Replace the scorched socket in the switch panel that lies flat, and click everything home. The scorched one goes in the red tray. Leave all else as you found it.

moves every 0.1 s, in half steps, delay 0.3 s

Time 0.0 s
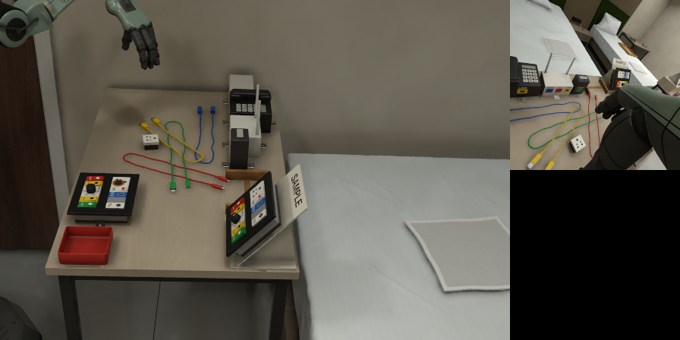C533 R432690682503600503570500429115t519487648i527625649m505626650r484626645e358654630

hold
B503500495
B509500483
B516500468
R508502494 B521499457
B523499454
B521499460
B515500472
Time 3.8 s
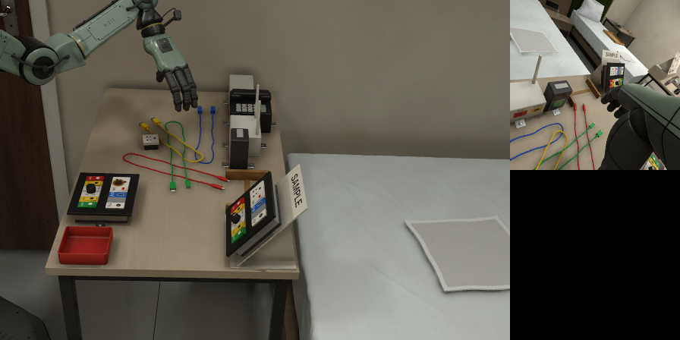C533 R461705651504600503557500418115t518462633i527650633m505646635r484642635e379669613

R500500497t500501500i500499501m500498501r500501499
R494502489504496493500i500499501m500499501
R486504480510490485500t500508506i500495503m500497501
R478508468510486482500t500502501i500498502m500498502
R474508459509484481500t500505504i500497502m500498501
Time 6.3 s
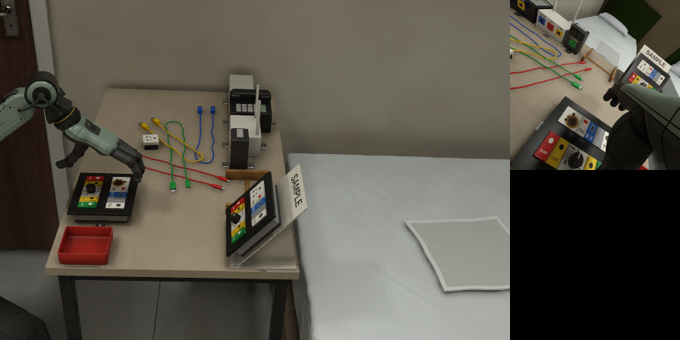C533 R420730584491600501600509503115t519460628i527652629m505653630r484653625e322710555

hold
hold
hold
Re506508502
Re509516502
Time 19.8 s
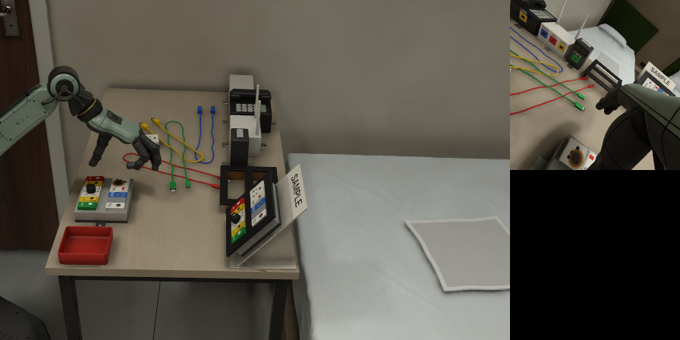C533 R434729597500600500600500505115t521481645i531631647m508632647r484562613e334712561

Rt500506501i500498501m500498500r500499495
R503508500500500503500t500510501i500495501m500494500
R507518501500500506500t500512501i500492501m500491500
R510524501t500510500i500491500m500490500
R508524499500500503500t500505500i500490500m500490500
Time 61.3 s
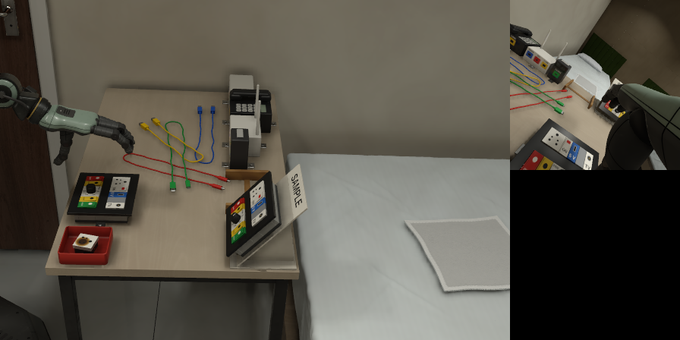C533 R419717585530595502595470505115t520463631i528649632m506649633r484650629e303711547

hold
hold
hold
hold
hold
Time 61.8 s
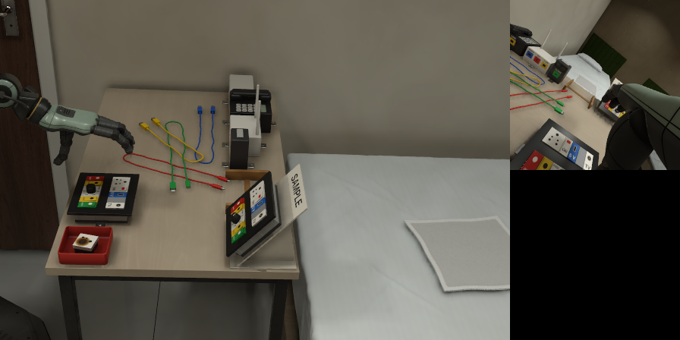C533 R419717585530595502595470505115t520463631i528649632m506649633r484650629e303711547

hold
hold
hold
hold
hold
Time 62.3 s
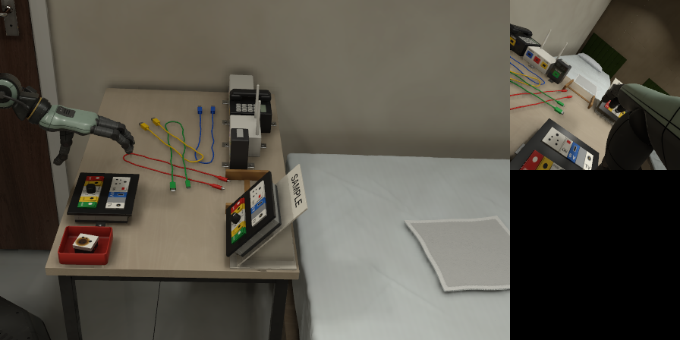C533 R419717585530595502595470505115t520463631i528649632m506649633r484650629e303711547

hold
hold
hold
hold
hold
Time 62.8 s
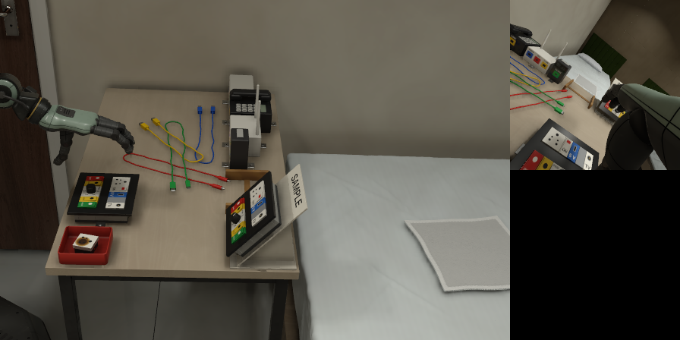C533 R419717585530595502595470505115t520463631i528649632m506649633r484650629e303711547

done
